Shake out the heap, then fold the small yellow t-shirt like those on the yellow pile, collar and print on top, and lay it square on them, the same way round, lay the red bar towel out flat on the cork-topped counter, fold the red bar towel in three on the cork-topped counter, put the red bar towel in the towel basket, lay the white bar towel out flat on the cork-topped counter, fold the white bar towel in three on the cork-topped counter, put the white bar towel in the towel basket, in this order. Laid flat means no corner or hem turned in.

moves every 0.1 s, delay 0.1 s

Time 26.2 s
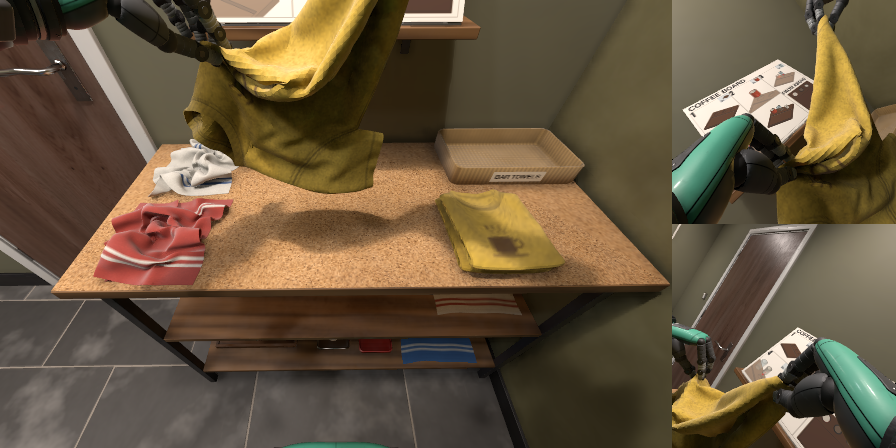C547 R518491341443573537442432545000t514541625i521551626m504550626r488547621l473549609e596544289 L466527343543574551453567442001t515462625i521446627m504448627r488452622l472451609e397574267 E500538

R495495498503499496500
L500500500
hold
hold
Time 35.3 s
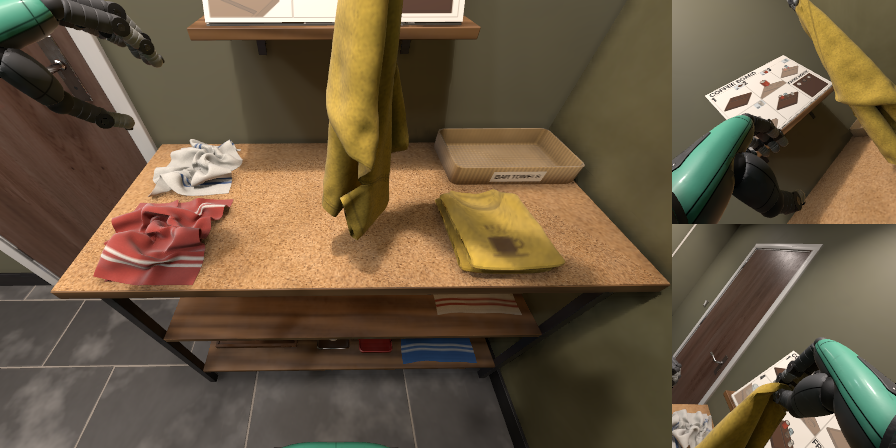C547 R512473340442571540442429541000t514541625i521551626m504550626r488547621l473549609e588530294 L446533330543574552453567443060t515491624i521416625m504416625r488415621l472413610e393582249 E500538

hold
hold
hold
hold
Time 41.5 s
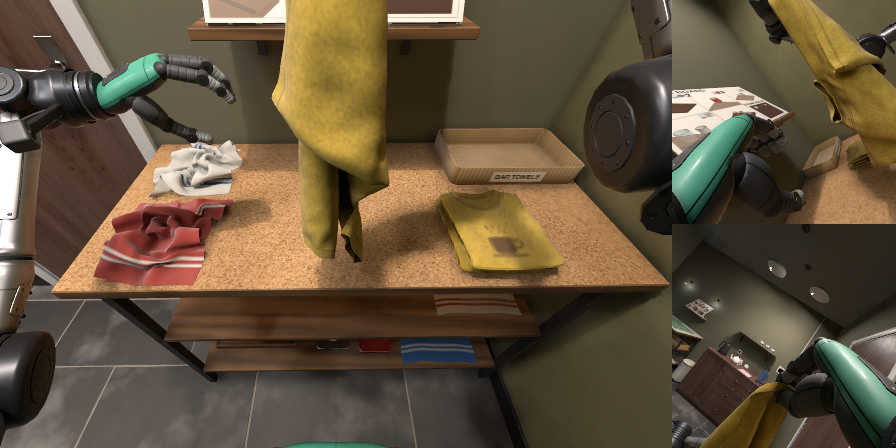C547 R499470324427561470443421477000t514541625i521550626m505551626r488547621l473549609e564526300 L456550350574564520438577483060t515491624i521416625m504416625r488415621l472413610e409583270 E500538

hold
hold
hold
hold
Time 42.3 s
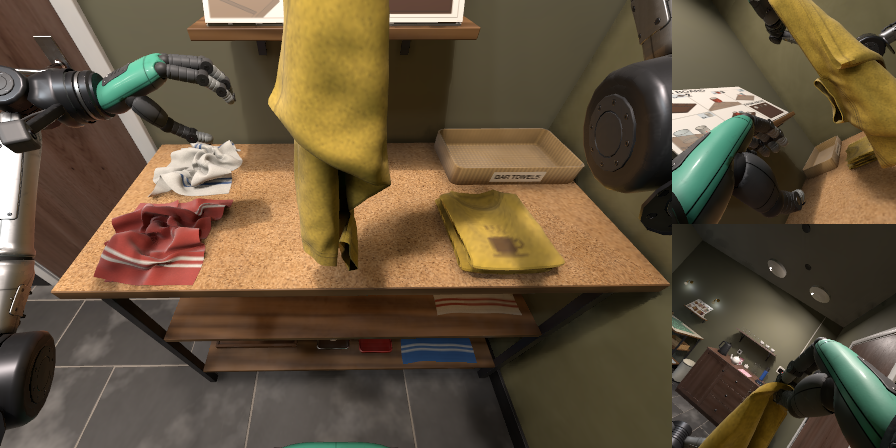C547 R499470324427561470443421477000t514541625i521550626m505551626r488547621l473549609e564526300 L456550350574564520438577483060t515491624i521416625m504416625r488415621l472413610e409583270 E500538

hold
hold
hold
hold
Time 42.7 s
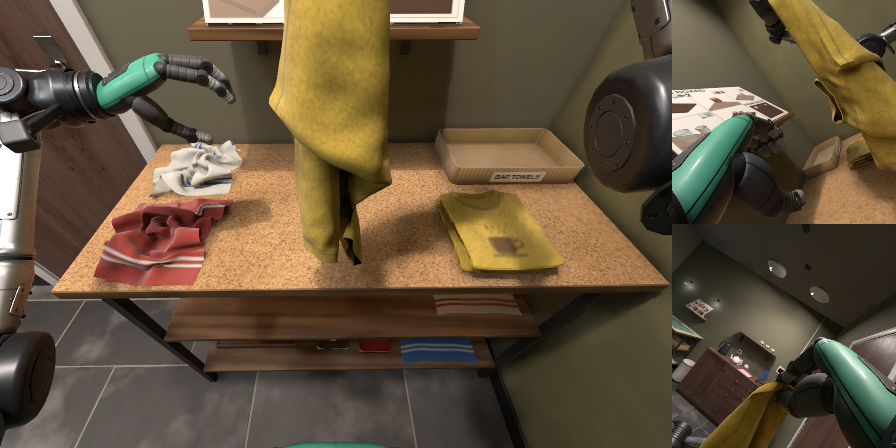C547 R499470324427561470443421477000t514541625i521550626m505551626r488547621l473549609e564526300 L456550350574564520438577483060t515491624i521416625m504416625r488415621l472413610e409583270 E500538

hold
hold
hold
hold
hold
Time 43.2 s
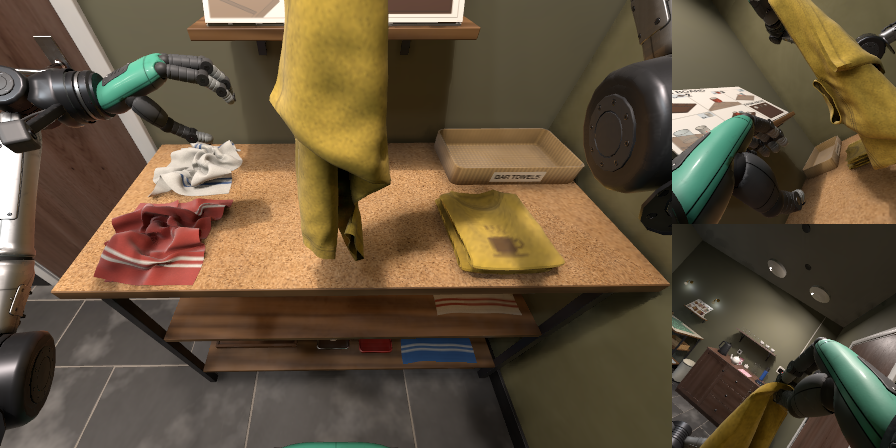C547 R499470324427561470443421477000t514541625i521550626m505551626r488547621l473549609e564526300 L456550350574564520438577483060t515491624i521416625m504416625r488415621l472413610e409583270 E500538

hold
hold
hold
hold
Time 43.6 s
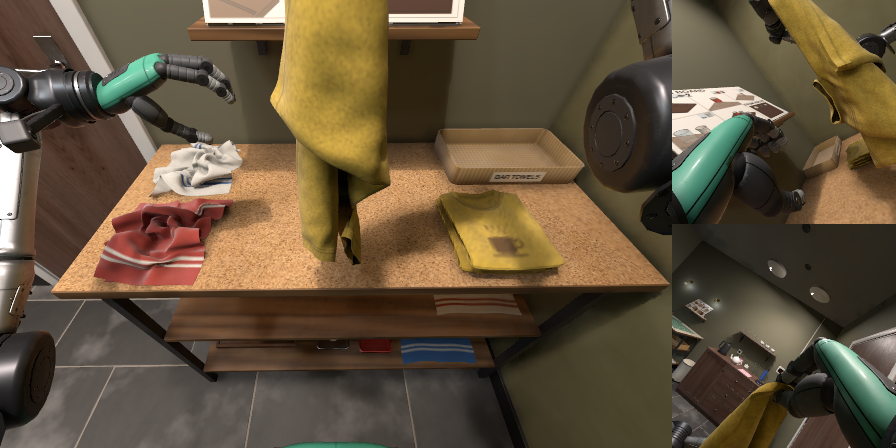C547 R499470324427561470443421477000t514541625i521550626m505551626r488547621l473549609e564526300 L456550350574564520438577483060t515491624i521416625m504416625r488415621l472413610e409583270 E500538

hold
hold
hold
hold
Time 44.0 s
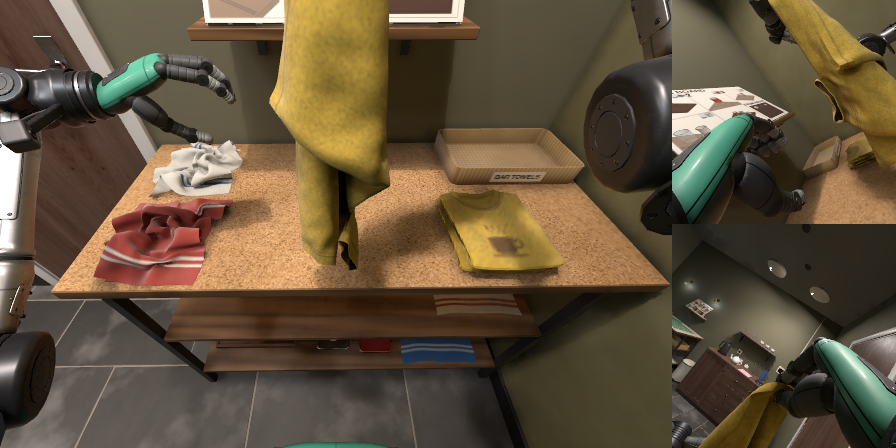C547 R499470324427561470443421477000t514541625i521550626m505551626r488547621l473549609e564526300 L456550350574564520438577483060t515491624i521416625m504416625r488415621l472413610e409583270 E500538

L501499498497499499500t500496500i500503500m500502500r500502500l500501500
L502499497494497497500t500494500i500508500m500508500r500508500l500507500
L503498496490496494500t500494500i500511500m500510500r500511500l500510500
L504498495488496493500t500495500i500505500m500505500r500505500
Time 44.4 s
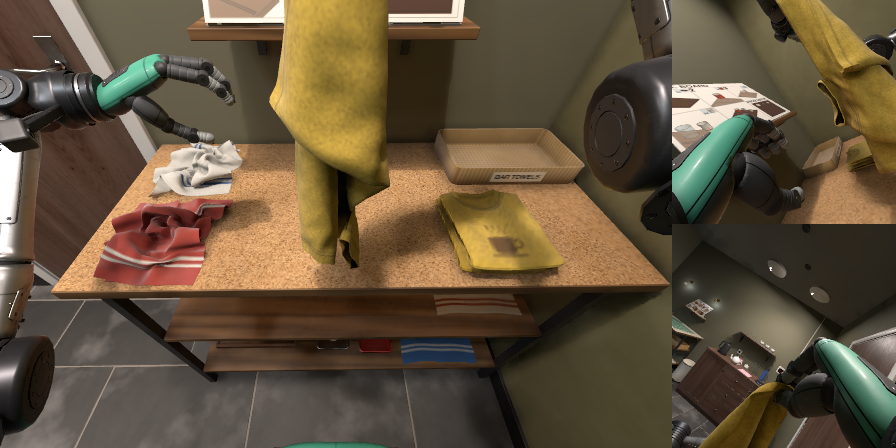C547 R499470324427561470443421477000t514541625i521550626m505551626r488547621l473549609e564526300 L457550349576562517443578474048t515486624i521423625m504423625r488422621l472420610e409584268 E500538

L505498494487496493500t500496500i500504500m500504500r500504500
L506498494486495493500t500496500
L506498494486495493500t500501500i500499500m499500500
L505498494487495492500t500493499i500503500m500502500
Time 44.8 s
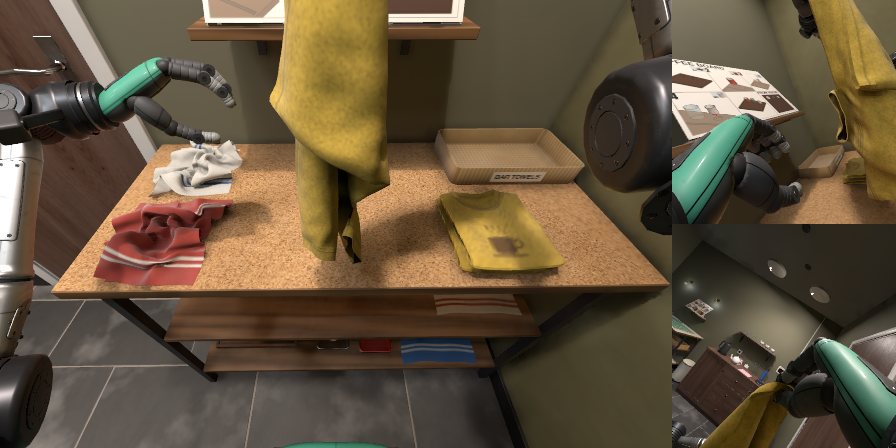C547 R499470324427561470443421477000t514541625i521550626m505551626r488547621l473549609e564526300 L459549347582557510453575454041t515482624i521426625m504426625r488426621l472424610e409587264 E500538

L505498494487495492500t500498500i500501500m500501500
L505498494487495493500t500494500i500503500m500502500
L505498494487495493500t500501500i500499500m500499500
L505499494487496492500t500501500m500499500
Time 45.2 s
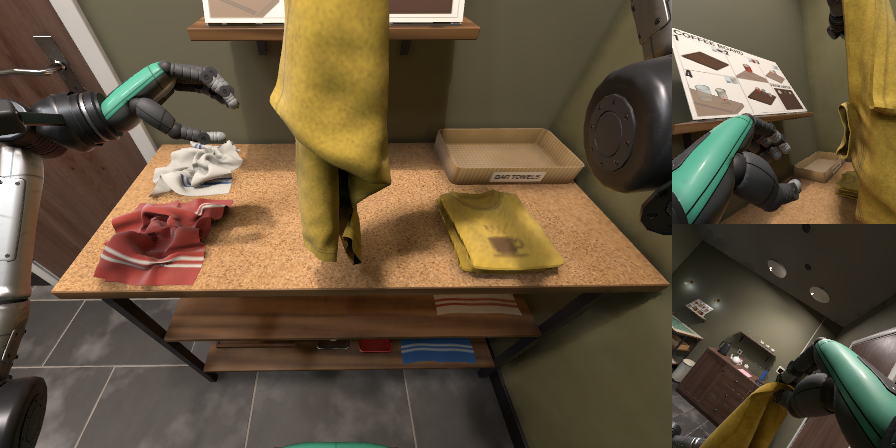C547 R499470324427561470443421477000t514541625i521550626m505551626r488547621l473549609e564526300 L462548344587549506466569436035t515477624i521428625m504428625r488426621l472424610e408590259 E500538

L505499494487496492500
L505498494486495493500
L505498493486495493500
L505498493487495493500
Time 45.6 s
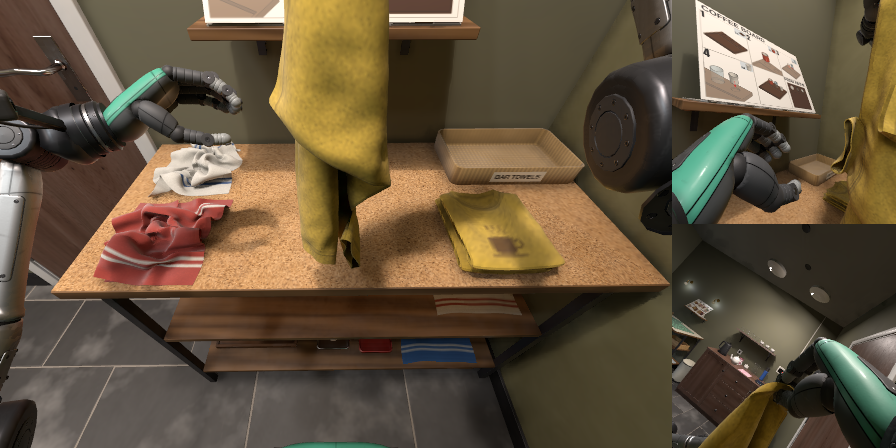C547 R499470324427561470443421477000t514541625i521550626m505551626r488547621l473549609e564526300 L464547341592540503478557421038t515479624i521427625m504427625r488426621l472424610e407592254 E500538

L505498494487496493500
L506498494487496493500
L506499493487495492500
L505498493487495492500
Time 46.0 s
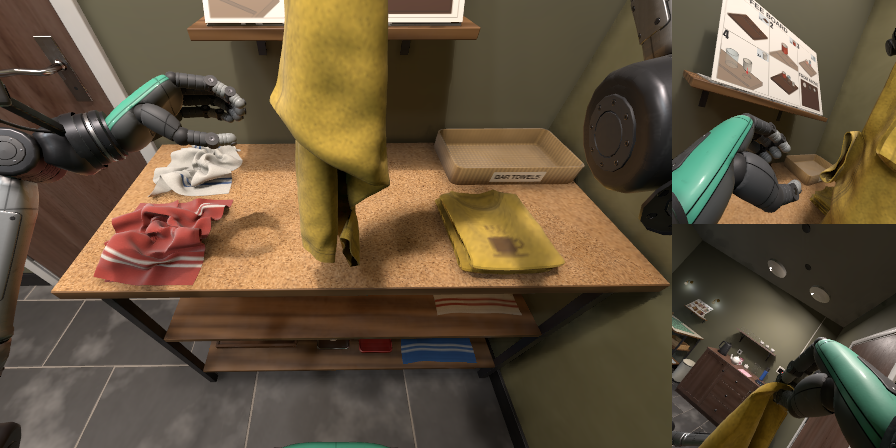C547 R499470324427561470443421477000t514541625i521550626m505551626r488547621l473549609e564526300 L467546338595530503489542410038t515479624i521427625m504427625r488426621l472424610e405593249 E500538

L505498493487495493500
L506499494487496493500
L506499494486496493500
L505498493486495493500
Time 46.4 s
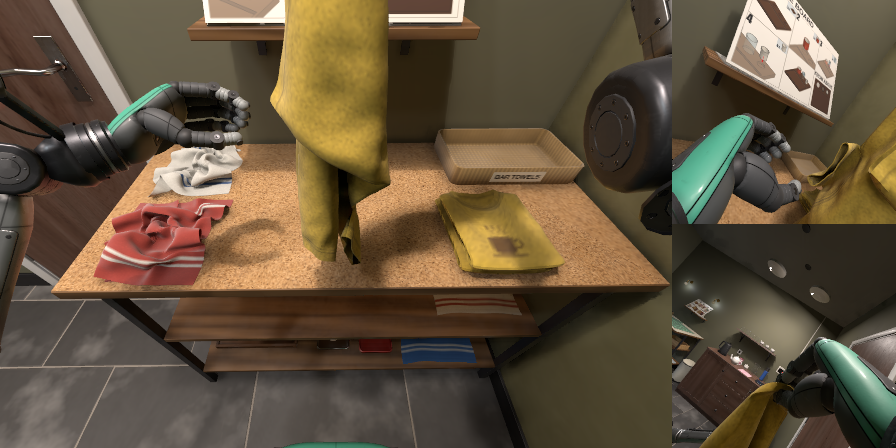C547 R499470324427561470443421477000t514541625i521550626m505551626r488547621l473549609e564526300 L469545336598520504499523403038t515479624i521427625m504427625r488426621l472424610e403593245 E500538

L506498493487495493500
L506498493487496493500
L505498494490497494500e496498495
L503499496493497495500
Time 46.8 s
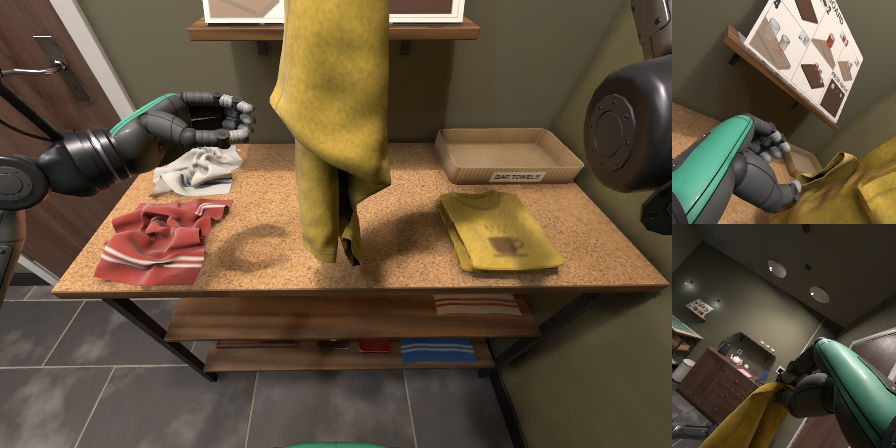C547 R499470324427561470443421477000t514541625i521550626m505551626r488547621l473549609e564526300 L471544334599513507507505400038t515479624i521427625m504427625r488426621l472424610e402593242 E500538

hold
L500499499499500500500
hold
hold
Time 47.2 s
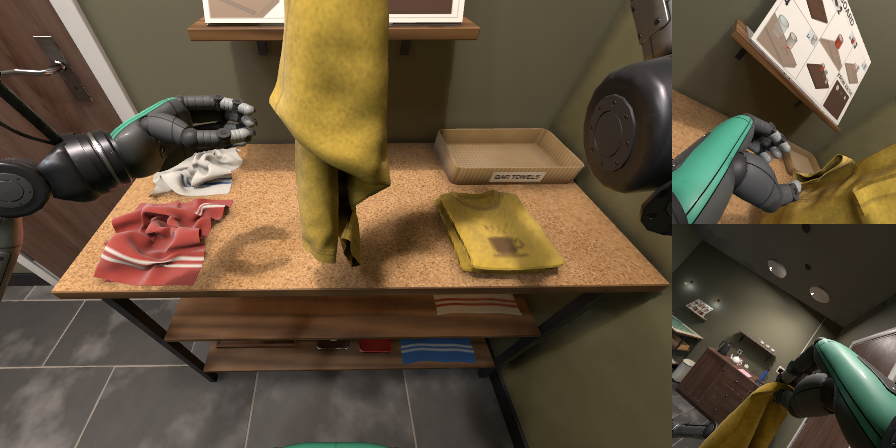C547 R499470324427561470443421477000t514541625i521550626m505551626r488547621l473549609e564526300 L472544333599510509509500400038t515479624i521427625m504427625r488426621l472424610e401592241 E500538

L505500500500500500500
L510500500
L514501500
L517502501
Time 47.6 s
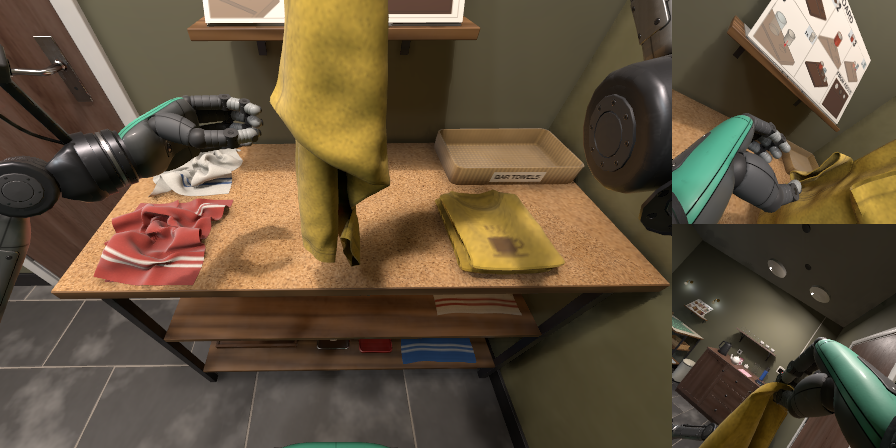C547 R499470324427561470443421477000t514541625i521550626m505551626r488547621l473549609e564526300 L476545333599510509509500400038t515479624i521427625m504427625r488426621l472424610e402593242 E500538

L519501501
L519500501
L518501500
L518501500
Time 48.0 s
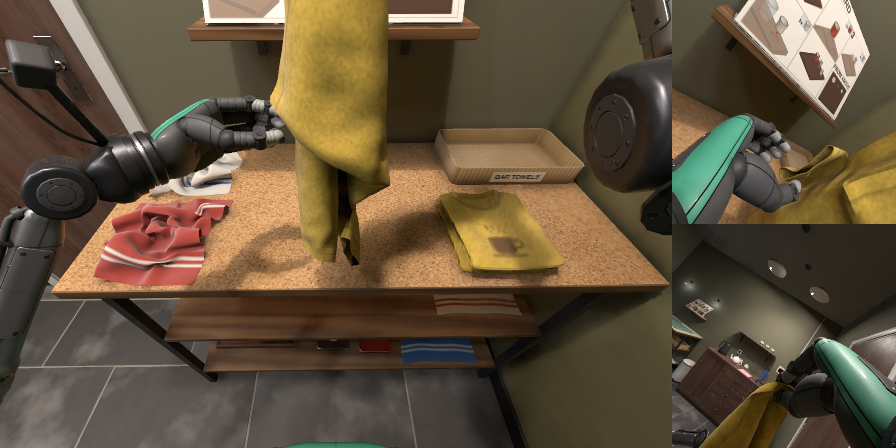C547 R499470324427561470443421477000t514541625i521550626m505551626r488547621l473549609e564526300 L484545334599510509509500400038t515479624i521427625m504427625r488426621l472424610e406594246 E500538

L519501500
L518501501
L515501501
L511501500
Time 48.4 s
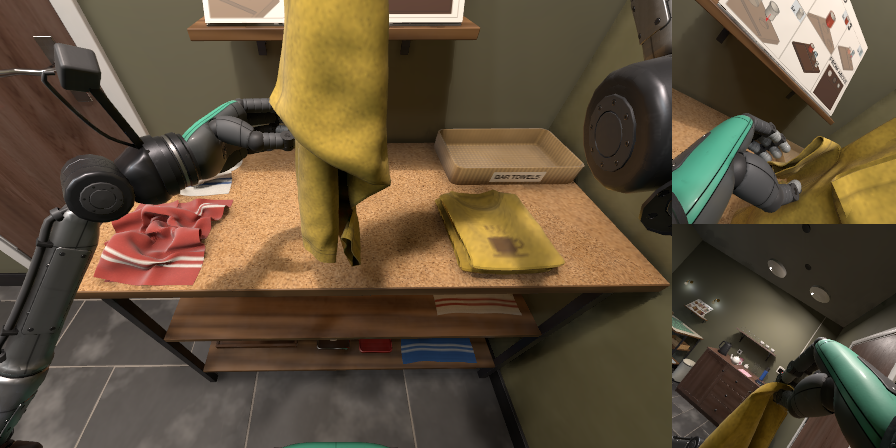C547 R499470324427561470443421477000t514541625i521550626m505551626r488547621l473549609e564526300 L491546334599510509509500400038t515479624i521427625m504427625r488426621l472424610e410596249 E500538

hold
hold
hold
hold
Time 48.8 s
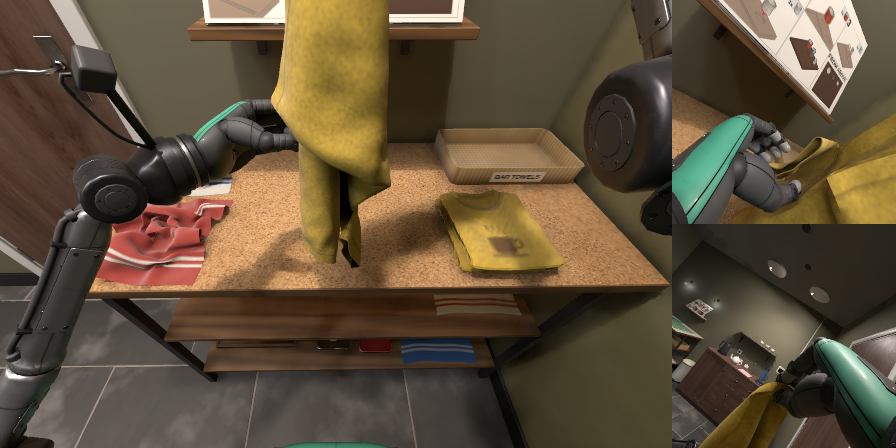C547 R499470324427561470443421477000t514541625i521550626m505551626r488547621l473549609e564526300 L492546334599510509509500400038t515479624i521427625m504427625r488426621l472424610e411596250 E500538

hold
hold
hold
hold
hold
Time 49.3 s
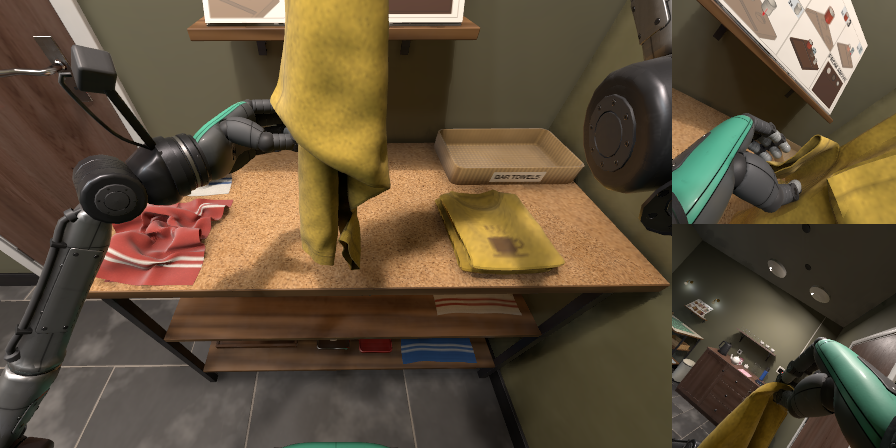C547 R499470324427561470443421477000t514541625i521550626m505551626r488547621l473549609e564526300 L492546334599510509509500400038t515479624i521427625m504427625r488426621l472424610e411596249 E500538

hold
hold
Lt500499500i500501500m500502500r500502500l500501500
Lt500496500i500504500m500505500r500505500l500504500
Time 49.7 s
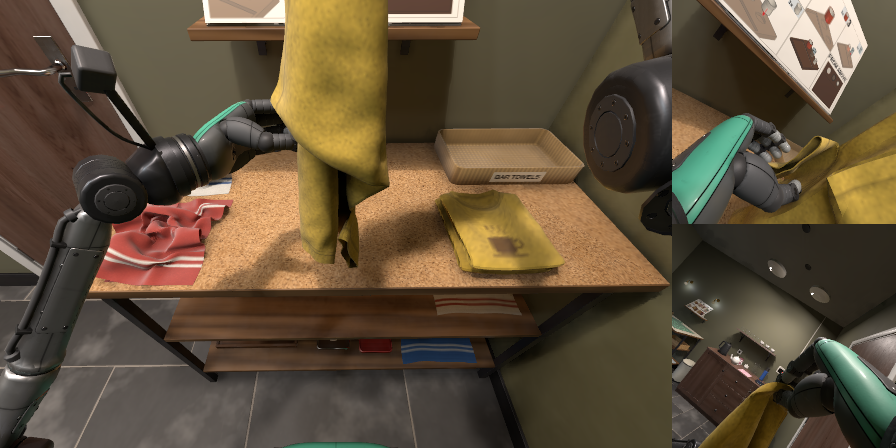C547 R499470324427561470443421477000t514541625i521550626m505551626r488547621l473549609e564526300 L492546334599510509509500400038t515479624i521427625m504427625r488426621l472424610e411596249 E500538

Lm500505500
Lt500496500i500504500m500505500r500505500l500504500
Lt500497500i500504500m500505500r500505500l500504500
Lt500497500i500504500m500505500r500505500l500505500
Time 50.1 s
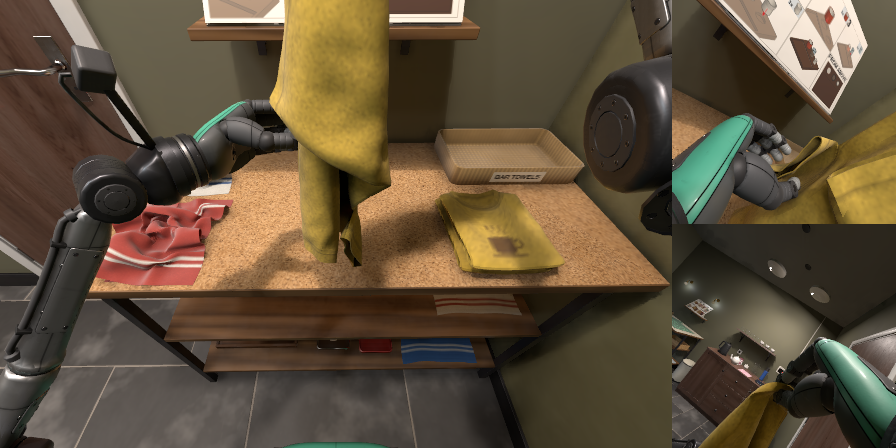C547 R499470324427561470443421477000t514541625i521550626m505551626r488547621l473549609e564526300 L492546334599510509509500400028t515475624i521431625m504433625r488432621l472428610e411596249 E500538

Lt500497500i500504500m500505500r500505500l500505500
Lt500497500i500504500m500505500r500505500l500506500
Lt500497500i500504500m500505500r500505500l500506500
Lt500497500i500504500m500505500r500505500l500506500
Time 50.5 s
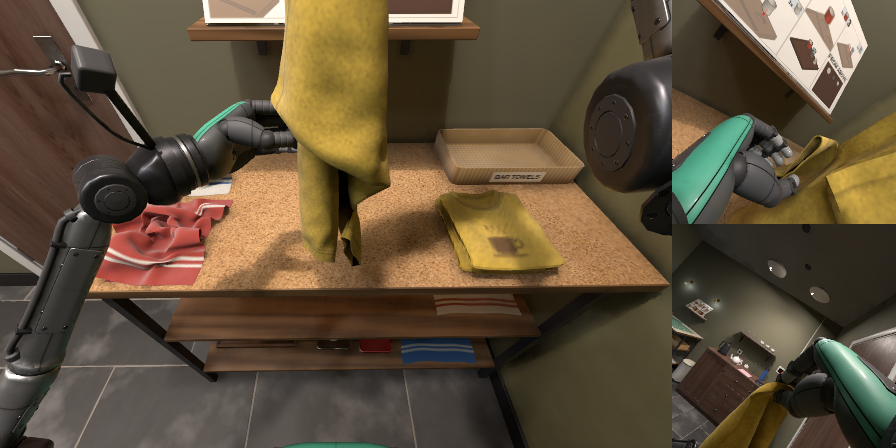C547 R499470324427561470443421477000t514541625i521550626m505551626r488547621l473549609e564526300 L492546334599510509509500400019t515471624i521436625m504439625r488439621l472435610e411596249 E500538

Lt500496500i500504500m500505500r500505500l500506500
Lt500496500i500504500m500505500r500505500l501506500
Lt500496500i500504500m500505500r500505500l501506500
Lt500496500i500504500m500505500r500505500l500506500
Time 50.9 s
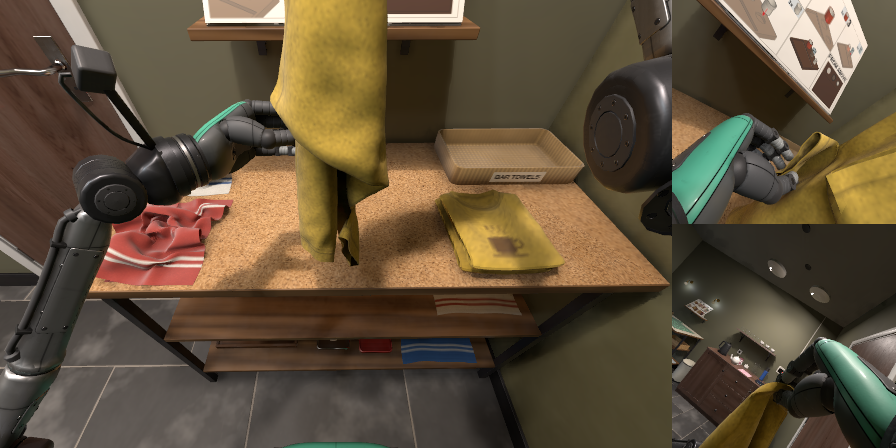C547 R499470324427561470443421477000t514541625i521550626m505551626r488547621l473549609e564526300 L492546334599510509509500400009t515467624i521441625m504445626r488445622l472443610e411596249 E500538

Lt499496500i500505500m500506500r500505500l500506499
Lt499496500i500505500m500506500r500505500l500506499
Lt500496500i500505500r500504500
Lt500495500i500505499
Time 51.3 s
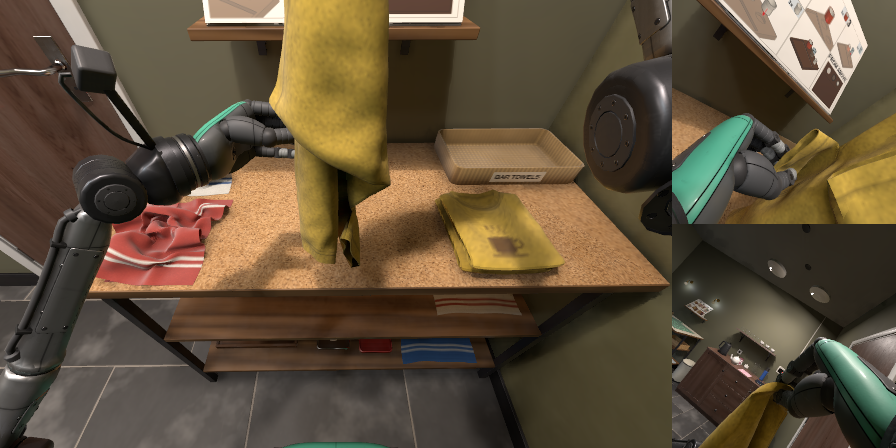C547 R499470324427561470443421477000t514541625i521550626m505551626r488547621l473549609e564526300 L492546334599510509509500400000t515464624i521446626m504451626r488450622l472450609e411596249 E500538

Lt500493500i500506499
Lt500492500
Lt501487496i499507498m501505497
Lt503474489i498514494m501508495
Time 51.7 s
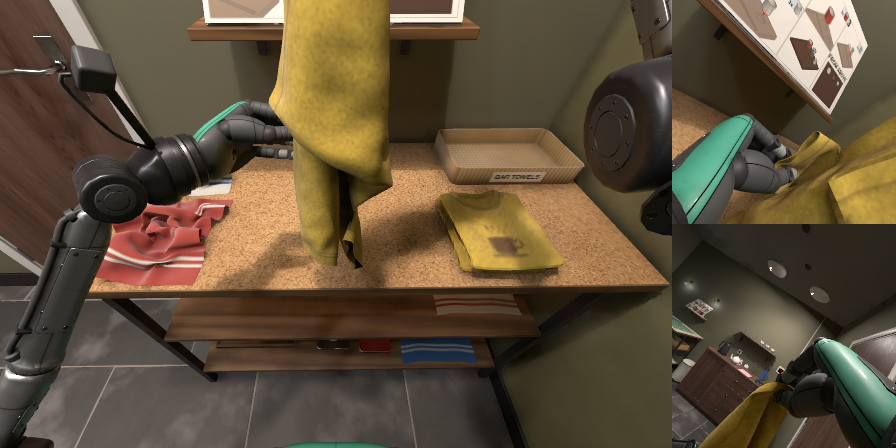C547 R499470324427561470443421477000t514541625i521550626m505551626r488547621l473549609e564526300 L492546334599510509509500400000t515463626i521448626m504451627r488453622l472452609e411596249 E500538

Lt504463481i498521491m501512493
Lt505462480i499521490
hold
hold
